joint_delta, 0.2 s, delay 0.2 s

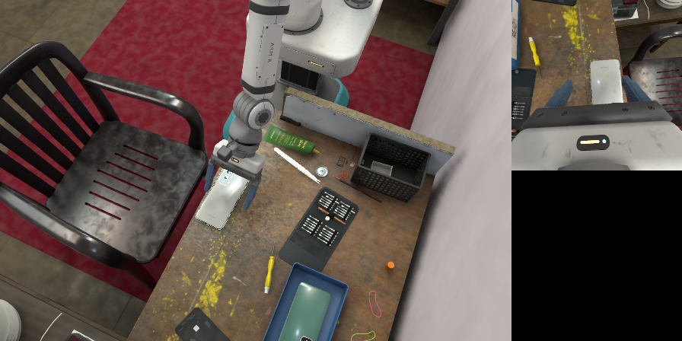R joints -9 33 117 -135 10 -35, 659 67 63, 61 -3 -79, -4 -100 0, 94. Torso joints 409. Camera 974 274 984, -39 -17 -90, -41 91 1

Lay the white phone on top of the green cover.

R517506527360523631500
